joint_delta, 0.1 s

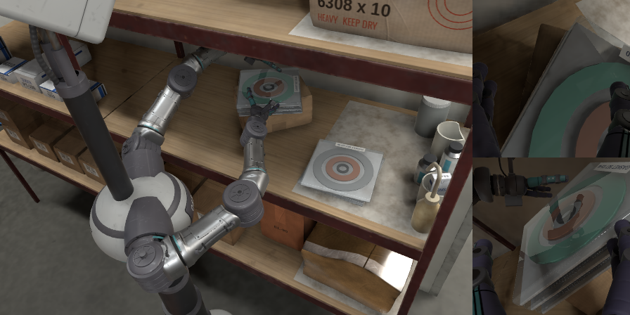R joints 96 -14 90 61 30 11 14, 396 262 1325, 41 91 -5, 71 -35 -61, 83, tips 0 -50 96, 8 49 97, -8 46 98. L joints 128 45 30 32 -28 -57 70, 485 451 1311, 71 -2 -71, 12 -98 15, 83, tips 0 50 96, 8 -49 97, -8 -46 98. Torso joints 518. Camera 172 -671 2033, 9 71 -70, 97 -23 -11

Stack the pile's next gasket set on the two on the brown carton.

R512510502520506510504500t500500500i500500500m500502499 L534508484540486509517500t500500500i500500500m500497499
